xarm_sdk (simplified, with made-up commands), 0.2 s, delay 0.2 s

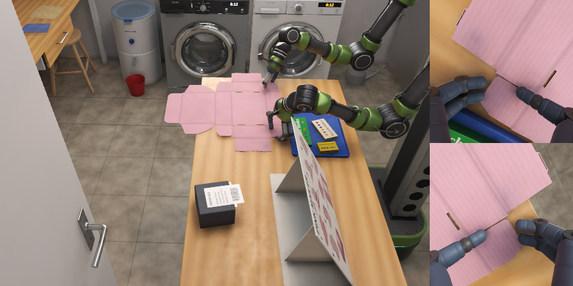R 615 -137 4, 21 -5 -98, -43 -90 -4, 41, tips 0 -29 129, 12 28 130, -12 31 130. L 605 195 4, 21 6 -98, 49 -87 5, 41, tips 0 29 129, 12 -28 130, -12 -31 130. Base. Camera 794 1317 1025, 3 -72 -69, -100 -4 0
right.set_servo_cartesian([615.0, -136.7, 4.2, -177.4, -12.2, -26.1])
right.set_gripper_position(276)
right.move_thumb(0.0, -29.0, 129.3)
right.move_index(11.5, 27.6, 130.3)
right.move_middle(-11.5, 30.5, 130.4)
left.set_servo_cartesian([605.3, 194.6, 4.0, 177.1, -12.2, 30.0])
left.set_gripper_position(279)
left.move_thumb(0.0, 29.1, 129.3)
left.move_index(11.5, -28.2, 130.1)
left.move_middle(-11.5, -30.6, 130.2)
base.move(0.0, 0.0, 0.0)

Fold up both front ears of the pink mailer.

right.set_servo_cartesian([614.2, -131.3, 1.9, -177.2, -12.0, -26.2])
right.set_gripper_position(261)
right.move_thumb(0.0, -29.3, 129.1)
right.move_index(11.5, 27.8, 130.3)
right.move_middle(-11.5, 25.1, 130.7)
left.set_servo_cartesian([605.1, 188.7, 1.8, 176.7, -11.9, 30.0])
left.set_gripper_position(264)
left.move_thumb(0.0, 29.4, 129.4)
left.move_index(11.5, -28.3, 130.2)
left.move_middle(-11.5, -24.8, 130.4)
base.move(0.1, 0.1, 0.0)
